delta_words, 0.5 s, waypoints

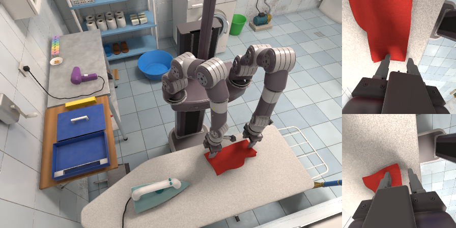R 180 986 439, -5 100 -2, -22 0 97, 48. L 392 985 495, 4 100 1, -23 0 97, 48. Base. Camera 1118, -2 82 57, 100 2 0

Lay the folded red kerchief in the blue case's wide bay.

R right 2 down 12 near 11 tipright 3 close 3 L left 4 down 12 away 3 tipleft 2 close 3 B500500500
